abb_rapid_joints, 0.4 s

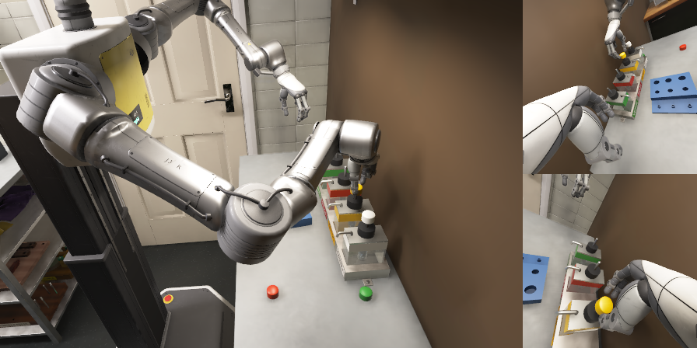R joints 55 36 -59 93 64 -55 2, 687 -41 1051, 0 0 -100, 50 87 0, 38, tips 14 23 134, 26 78 136, 7 78 136, -11 44 69. L joints 76 89 -105 124 70 -19 15, 551 345 1099, 0 0 -100, -70 71 0, 52, tips 13 -16 134, 25 -85 136, 7 -85 135, -11 -44 71. Torso joints 922. Base. Camera 431 -769 1615, -1 82 -57, 100 -3 -7
T_ROB_R: MoveAbsJ [55.0,35.9,-58.7,93.3,63.6,-55.3,1.5], vmax, fine, tool0;
T_ROB_R: g_MoveTo 38.1;
T_ROB_R: Set_thumb [14.1,23.4,133.9];
T_ROB_R: Set_index [26.1,77.7,135.7];
T_ROB_R: Set_middle [6.9,77.6,135.6];
T_ROB_R: Set_ring [-11.0,43.7,69.2];
T_ROB_L: MoveAbsJ [76.0,88.9,-105.5,123.7,69.5,-18.6,15.3], vmax, fine, tool0;
T_ROB_L: g_MoveTo 52.0;
T_ROB_L: Set_thumb [13.0,-16.4,133.6];
T_ROB_L: Set_index [25.3,-84.6,135.5];
T_ROB_L: Set_middle [6.9,-84.6,135.2];
T_ROB_L: Set_ring [-10.7,-43.5,71.1];
Set_torso [921.8];
Set_base [0.0,0.0,0.0];

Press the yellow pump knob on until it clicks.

T_ROB_R: MoveAbsJ [55.6,36.8,-58.1,94.8,64.2,-56.5,2.3], vmax, fine, tool0;
T_ROB_R: g_MoveTo 25.4;
T_ROB_R: Set_thumb [15.1,28.4,133.9];
T_ROB_R: Set_index [25.4,68.9,135.7];
T_ROB_R: Set_middle [6.9,69.3,135.6];
T_ROB_R: Set_ring [-10.9,43.9,70.9];
T_ROB_L: g_MoveTo 52.2;
T_ROB_L: Set_thumb [13.3,-16.4,133.6];
T_ROB_L: Set_index [25.4,-85.1,135.5];
T_ROB_L: Set_middle [6.2,-84.6,135.2];
T_ROB_L: Set_ring [-10.8,-43.1,70.5];
Set_base [0.0,-0.1,0.0];
